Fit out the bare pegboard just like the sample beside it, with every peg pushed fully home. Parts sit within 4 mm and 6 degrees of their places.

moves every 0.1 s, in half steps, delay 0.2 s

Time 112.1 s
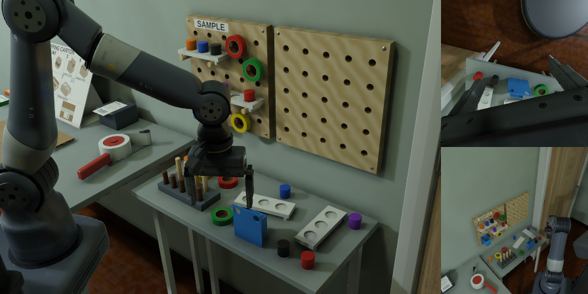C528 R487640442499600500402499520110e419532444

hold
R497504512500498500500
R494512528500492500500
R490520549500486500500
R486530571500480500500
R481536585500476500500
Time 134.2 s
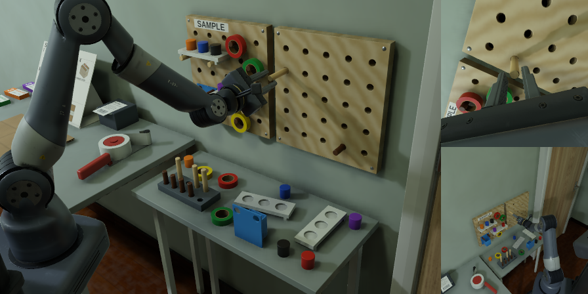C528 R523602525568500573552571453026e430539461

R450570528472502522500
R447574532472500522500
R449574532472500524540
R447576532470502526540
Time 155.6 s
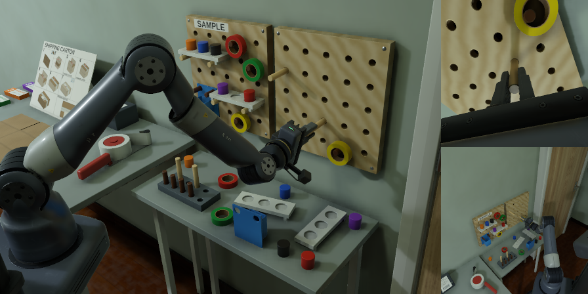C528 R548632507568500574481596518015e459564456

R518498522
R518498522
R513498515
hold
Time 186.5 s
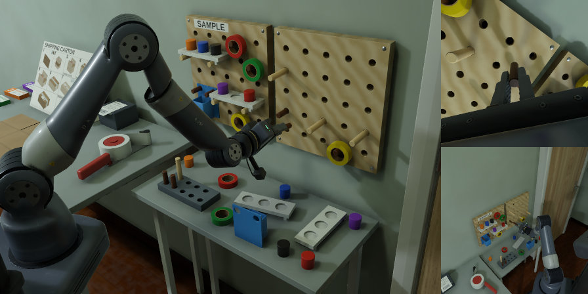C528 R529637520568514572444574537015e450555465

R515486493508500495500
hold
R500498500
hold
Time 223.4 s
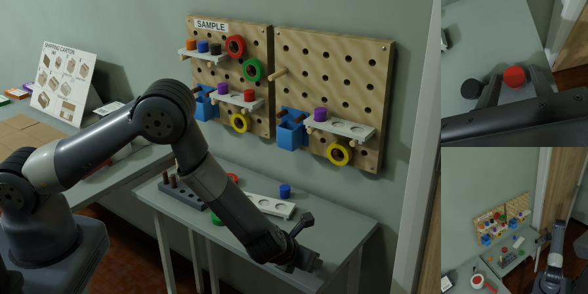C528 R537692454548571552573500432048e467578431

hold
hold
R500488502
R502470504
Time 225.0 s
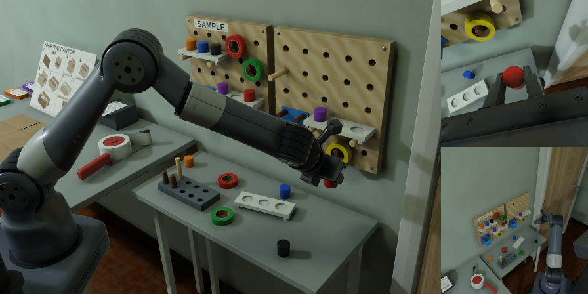C528 R554643471547570553574500433031e455557442

R535408541500502498500
R536422545
R542446552
R547480558498502500500
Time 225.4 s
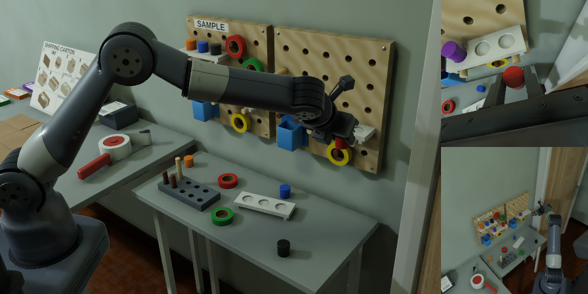C528 R561623480548570553574500433031e453555446

R544502554
R535510541
R520508524
R507504511
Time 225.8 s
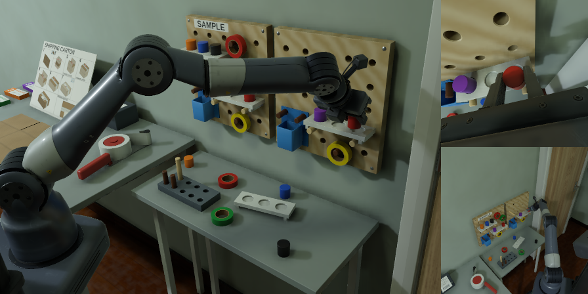C528 R571619491548571552574500432031e459563452

hold
R496496500
hold
R498502500
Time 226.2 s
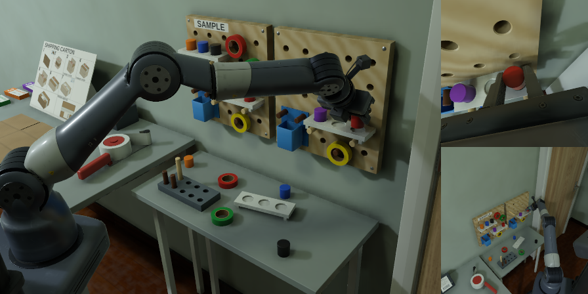C528 R573620494548570552574500432031e462567454

R500510502
R500514502
R498516500
R498512500
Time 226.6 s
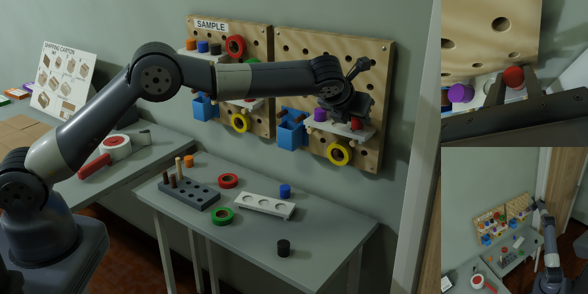C528 R573621494548570552573500432031e462567454

hold
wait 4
R496498498
hold
hold
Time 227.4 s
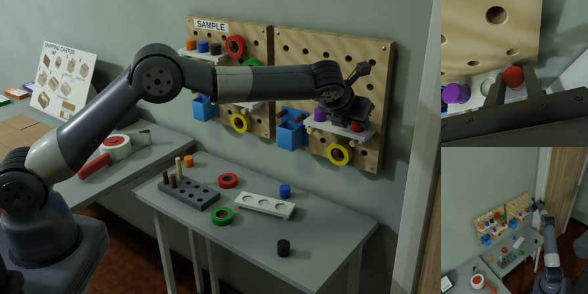C528 R573624494548570552574500432031e463568454

hold
R498496500500500500510
R498498500500500500509
hold
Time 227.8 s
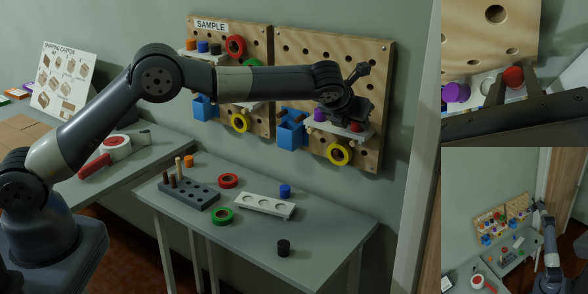C528 R573624494548570552574500432032e462568454

hold
R494488498
R489470491
R479458488
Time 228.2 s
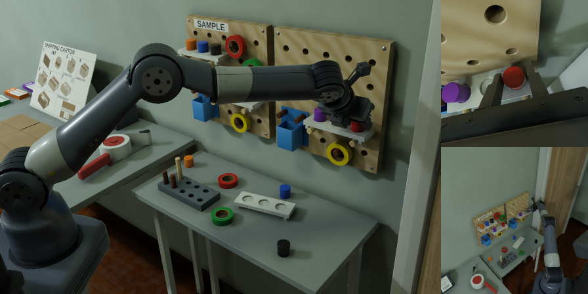C528 R573624494548570552574500432040e463568454

R471458490498498502500
R456470500492494503500
R433484515488490505500
R415500531485488507500
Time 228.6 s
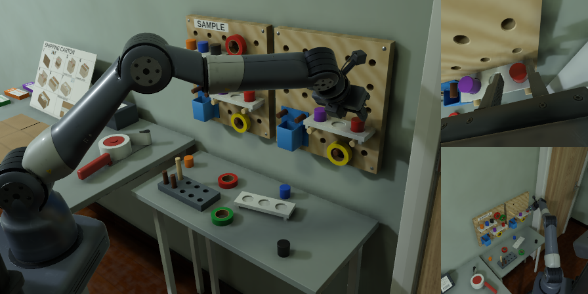C528 R568616491547572551574499433040e459562452

R408514543483486507500
R408526547481484506500
R408530549483484507500
R406530548483484507488
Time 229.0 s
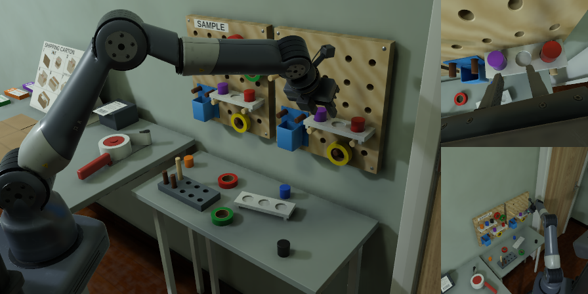C528 R553617497540578548580496440040e448551455

R408528547483484507500
R406530548483484507500
R410532547485484507500
R408534549485484507500
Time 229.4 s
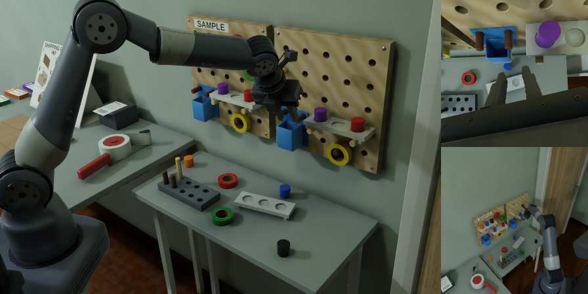C528 R530624509530586540587492452028e438544460

R408536549485484507500
R412540547483484507500
R416544545483484507500
R414550547485484509500
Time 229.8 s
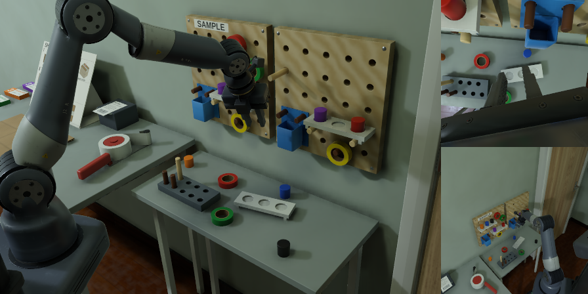C528 R509632519522592533593491464028e430540466

R418550545485484509500
R418550545485484507500
R420550546485484507500
R420550546485484507500
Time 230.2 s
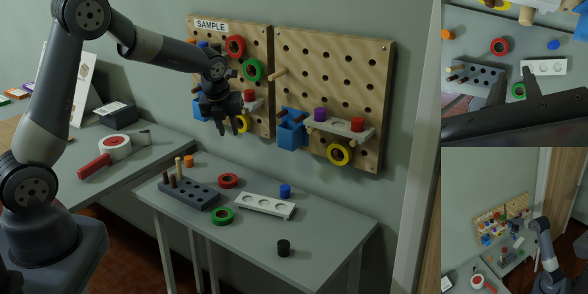C528 R491644529513596523597492477028e427541473

R416552545485484507500
R416550543485486507500
R418548541485486507500
R418548541485484507500
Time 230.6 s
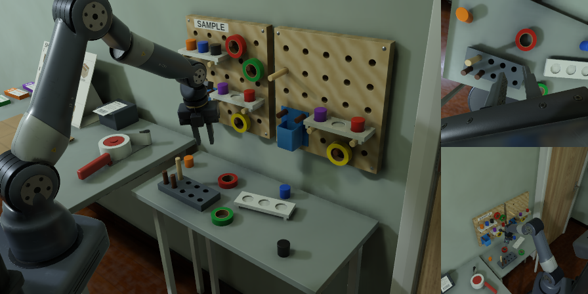C528 R473655539507599513599495490028e424544483

R425544538488486505500
R437538531490488505500
R454526520494492503500
R473516512496496502500
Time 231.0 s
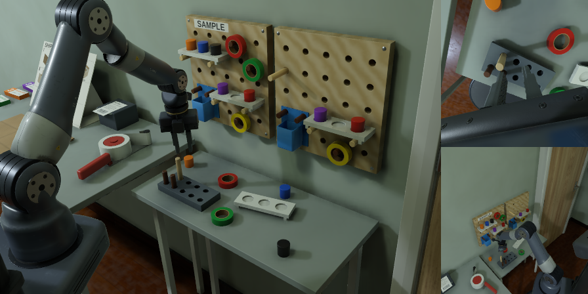C528 R456665547502600503600498501028e421549494

hold
hold
R500498498
hold
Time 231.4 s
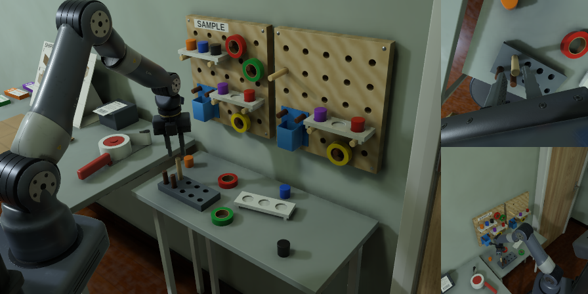C528 R451669550501600500600499504028e419551498

hold
hold
R502500498
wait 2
R500498498
hold
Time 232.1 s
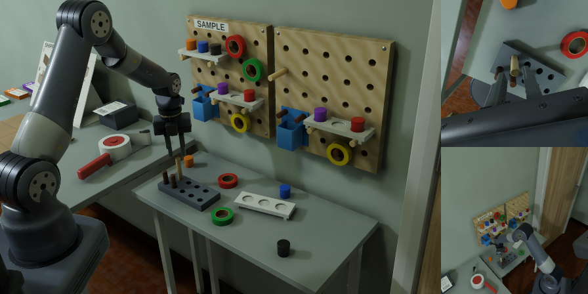C528 R451669550500600500600500504028e419551498

R500500498
R498512496502500502500
R498528494
R498540494
R498546496
R500540498
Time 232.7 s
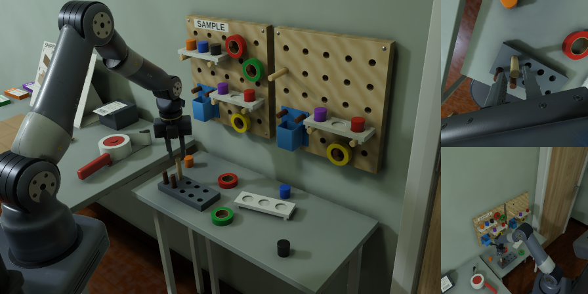C528 R451672549500600501600500504028e420553499

R500530498
R500516498
hold
hold
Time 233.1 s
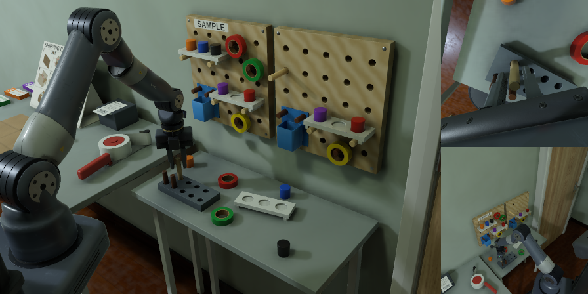C528 R451680549499600500600501504028e423557503

hold
R500498500500500500472
hold
hold
hold
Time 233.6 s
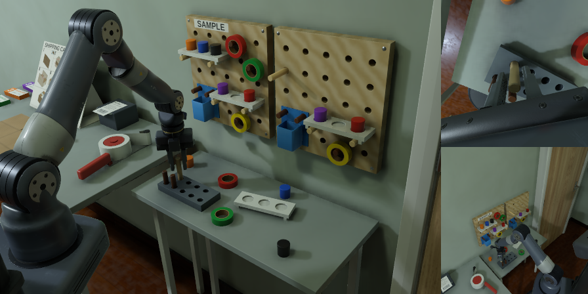C528 R451681549500600501600500504028e423558503

hold
hold
R498488498
R498470498
R506458495502500498500
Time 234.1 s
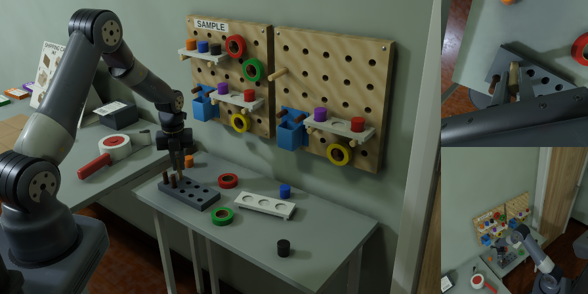C528 R451681549499600501600500504015e423558503

R519456492508500497500
R536454483516500495500
R554450472525500492500
R569444466529502488500
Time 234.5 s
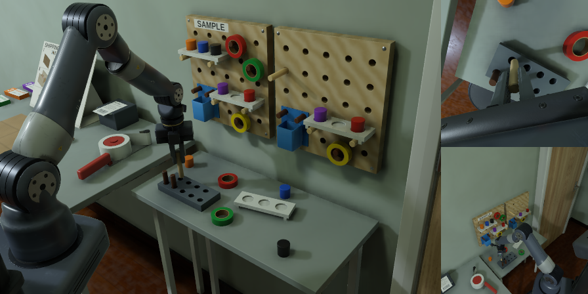C528 R453673548501600503600499504015e422553499

R578438460531502485500
R580438458532504483500
R582436459532504483500
R582436459532504483500
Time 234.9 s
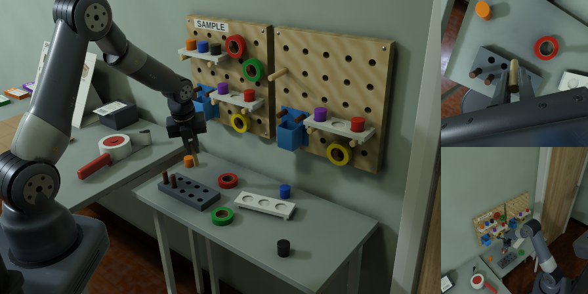C528 R467662542509597524600491502015e423544485

R578436458530504482500
R574438460528506480500
R573438462526506480500
R573436462526506480500
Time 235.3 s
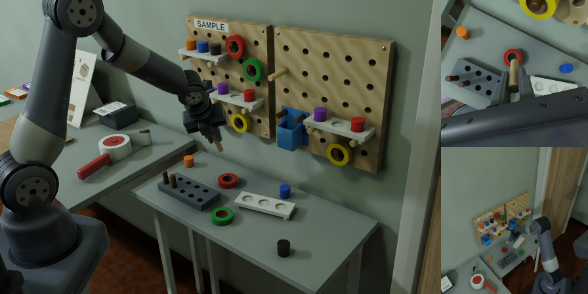C528 R485648533522586546597478494015e423538471

R574436460528506480500
R572434460528508480500
R572436460528508478500
R571438462528508476500
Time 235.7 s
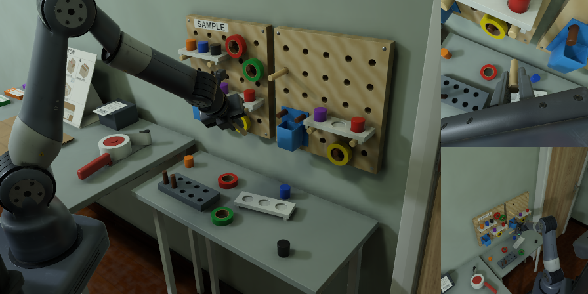C528 R501634524536571561593467484015e424536462

R571444464528506478500
R569446468530506478500
R569448470530508476500
R567452469528510476500
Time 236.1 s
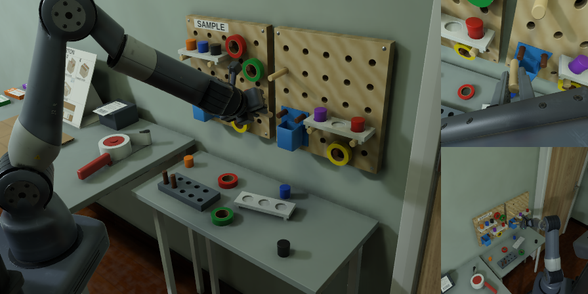C528 R517621516549550571586457470015e427537457

R565454471526510476500
R561456471526508476500
R558458473526508476500
R550464478524508480500
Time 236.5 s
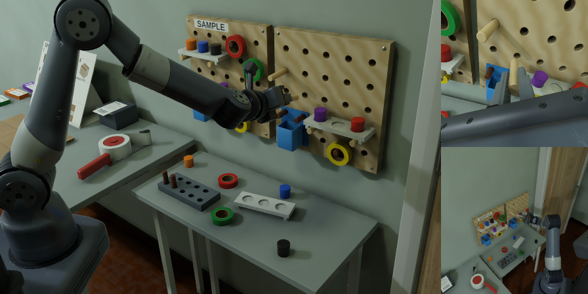C528 R533610510561524576575452455015e435541454

R535474485517506485500
R521484490511504491500
R508492495
hold
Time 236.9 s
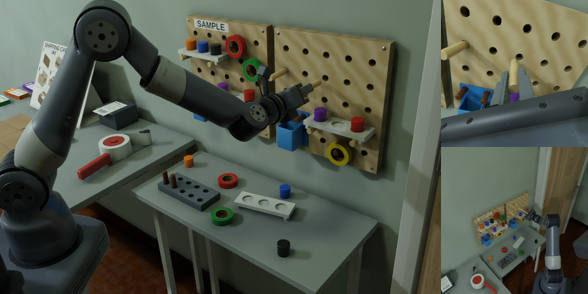C528 R544603505567502574565450443015e442546452

hold
hold
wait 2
R496500502
hold
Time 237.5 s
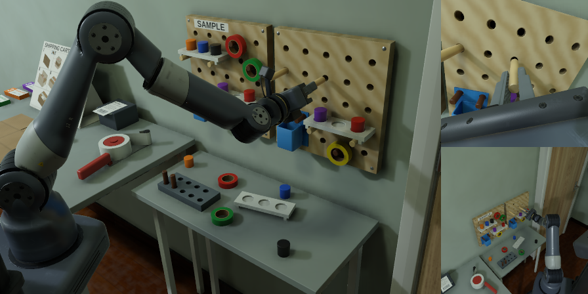C528 R545602504567500574564450441015e443546452

R498498502
R498498502
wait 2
R507500507
R517500515502500500500
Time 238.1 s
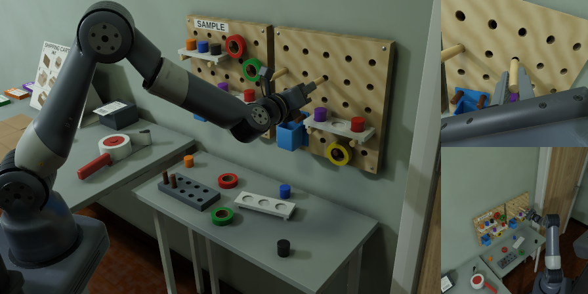C528 R545602505567500574564450442015e443546453

R518500520
R516500519
R514500519
R518498522
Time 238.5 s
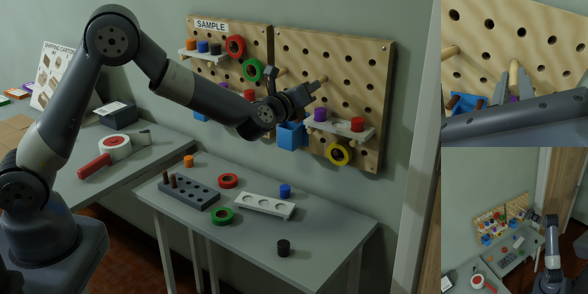C528 R548602507567499574564451441015e445548454

R520498524
R520500524
R514500519
hold
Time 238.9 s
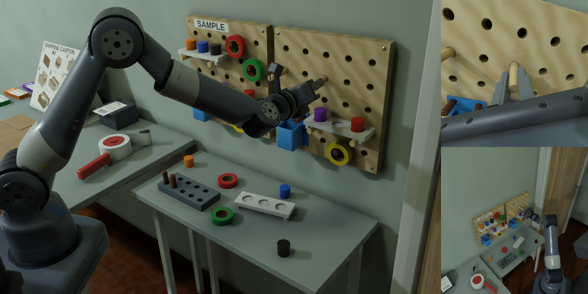C528 R551602510567499574564451441015e447550455

hold
R505498508
R502498504500500500511
R500498504
hold
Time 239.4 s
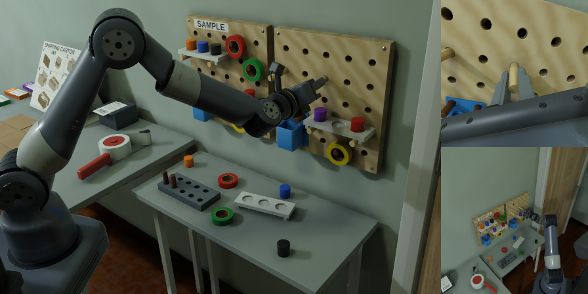C528 R551602511567499574564451441015e447550456

hold
R496498496
R483498483
R469498467
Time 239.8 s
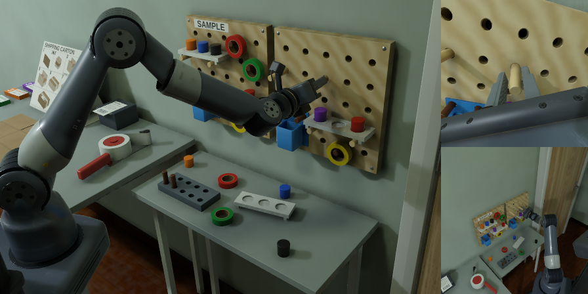C528 R552602512567499574564451441026e447550456

R459500459
R457508458498500502500
R460528473497500510500
R465554487495500518500
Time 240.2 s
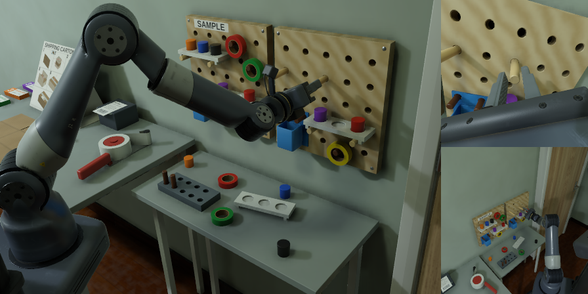C528 R547602507567499574564451441026e444547453

R466584499492498525500
R465604507490496529500
R465612513489496531500
R465612513489498531540
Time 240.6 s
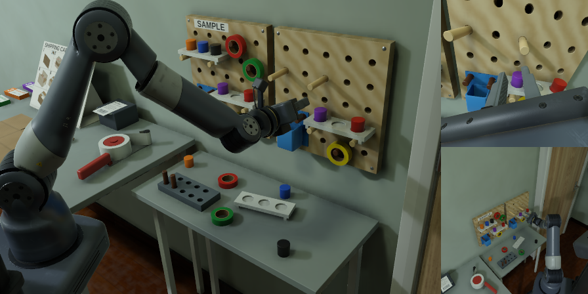C528 R539611501567508574568455443026e442546451

R465612515489498531540
R464614517489498531540
R464610517489498531540
R464610519489498531540
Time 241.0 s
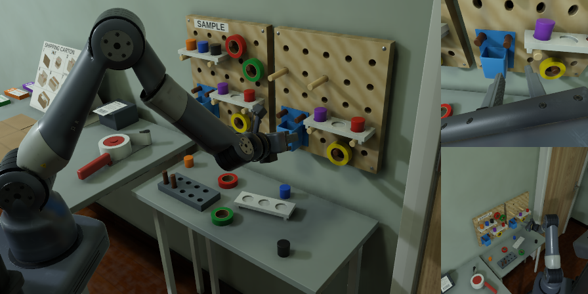C528 R531639504560532574580470448040e448551454

R464610519490498529536
R464608519490498529500
R464602517492498527500
R466592517492500523500
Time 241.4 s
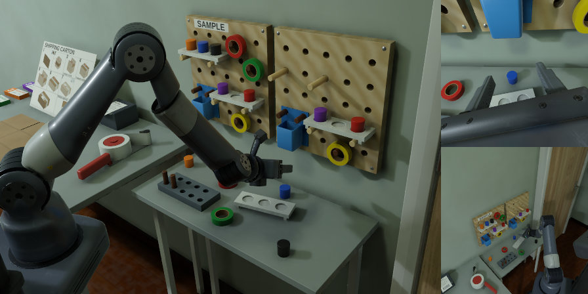C528 R523663508549550571586485451076e456560459

R475570512493500517500
R483546509495500512500
R490524503498500506500
hold
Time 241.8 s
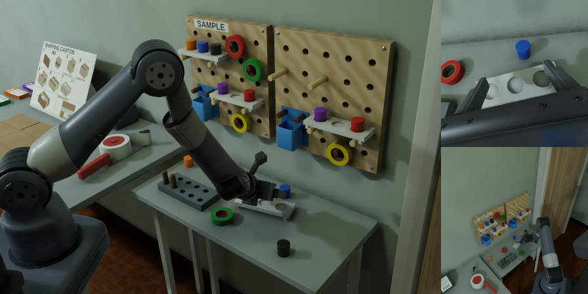C528 R517682512540561568588497452094e462569464

hold
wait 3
R500498498
hold
hold
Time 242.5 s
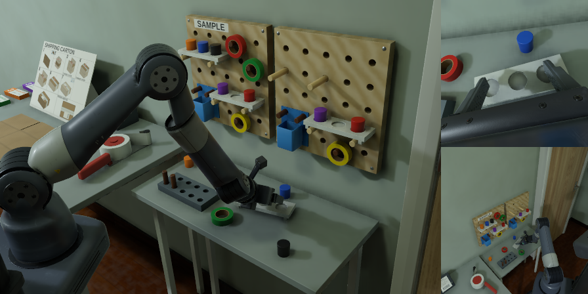C528 R515686512537564567588500452094e463571465

hold
R498506502
R498516504500500502500
R500520504
R500516500
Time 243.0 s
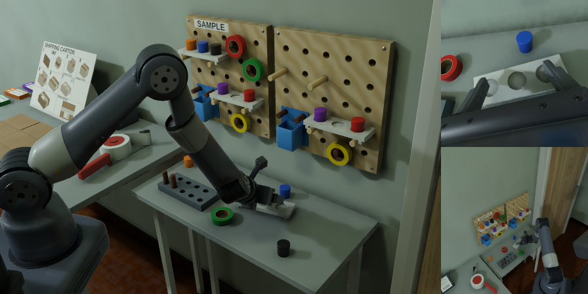C528 R515687512537564567588500452094e463572465

R498510498
hold
R498500500
hold
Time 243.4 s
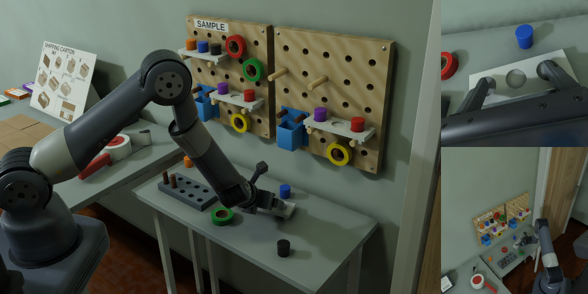C528 R515691513536564567588500452094e464575465

R498500500500500500460
R500500500500500500460
R500500500500500500460
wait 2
R498500500500500500460
R498500500500500500460
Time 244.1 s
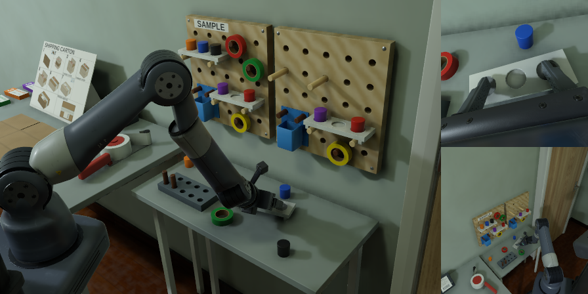C528 R515691513536564568588501452089e465575465

R498500500498500500490
R498496500498500500490
R500478500500500500490
R502454500
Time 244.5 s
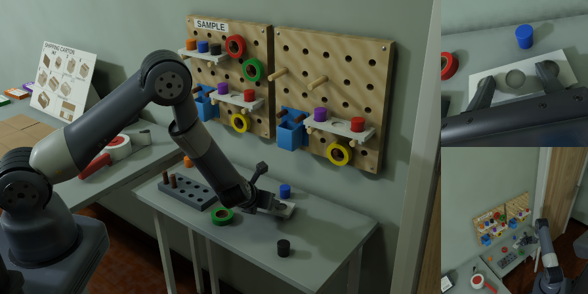C528 R515691513536564567588501452069e464575465

R500428500500502500500
R502406498
R502396498500502502500
R502392498500502502500
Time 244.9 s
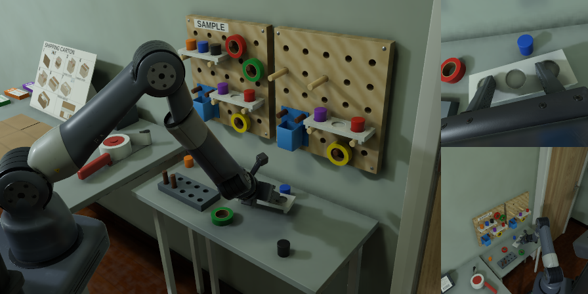C528 R516682513537564567587501451069e460567464

R500394500500504500500
R500394500
R502392500502504500500
R502392498502504500500
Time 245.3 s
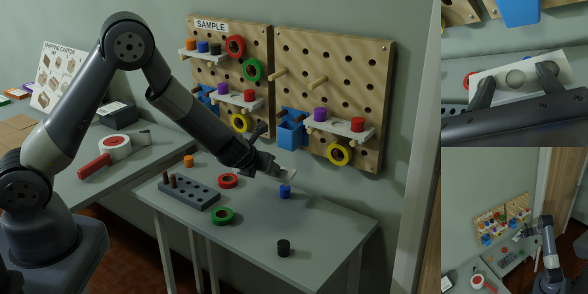C528 R516659512538565566586501449069e447552461

R500390498500504498500
R498392500500506498500
R496394500
R496394500502504500500
